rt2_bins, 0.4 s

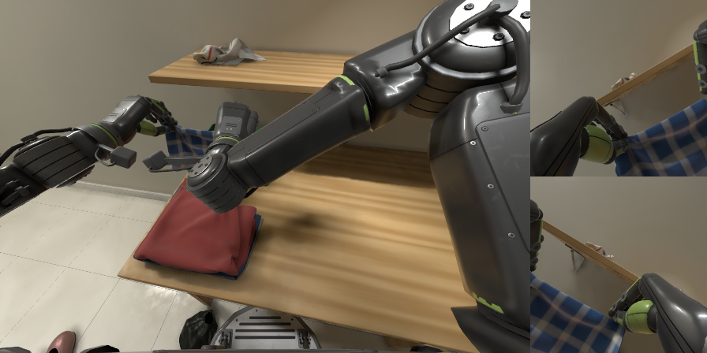R 482 76 277, 77 3 -64, 64 -11 76, 0, tips 12 46 124, 21 47 125, 3 56 126, -12 47 122, -28 49 109. L 510 240 275, 70 -29 -65, -65 11 -75, 0, tips 14 -36 125, 20 -50 125, 5 -53 124, -12 -47 121, -28 -49 109. Base. Head 0 46. Camera 102 3 503, 70 0 -72, 0 -100 0

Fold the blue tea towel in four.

0 128 128 160 128 128 128 255 128 128 128 128 128 128 128 128 128 128 128 128 128 128 128 128 128 160 128 128 128 255 128 128 128 128 128 128 128 128 128 128 128 128 128 128 128 128 128 128 128 128
